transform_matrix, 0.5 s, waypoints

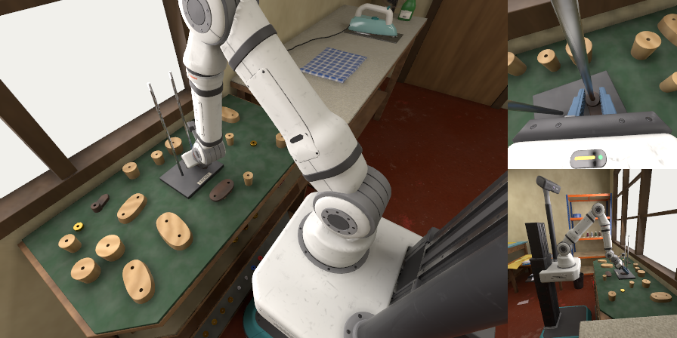R 594 -49 814, 68 -20 -71, -28 -96 0, 26. Base. Camera 48 319 1443, 40 -53 -75, -81 -58 -2
matrix: 0.680 -0.282 0.677 0.594 -0.199 -0.959 -0.200 -0.049 0.705 0.001 -0.709 0.814; gripper: 0.026
base: 0.000 0.000 0.000

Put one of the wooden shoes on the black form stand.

matrix: 0.676 -0.282 0.680 0.594 -0.203 -0.959 -0.196 -0.049 0.708 -0.005 -0.706 0.805; gripper: 0.040
